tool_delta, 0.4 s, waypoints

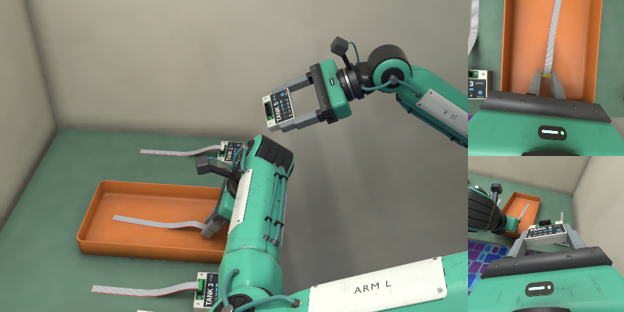R 99 584 864, -90 44 2, -12 -30 95, 74. L -40 766 726, -49 87 9, 18 0 98, 21. Camera 788, 0 63 78, 100 -1 0

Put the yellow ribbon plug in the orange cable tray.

R500501500499500499490 L499500501501499500521
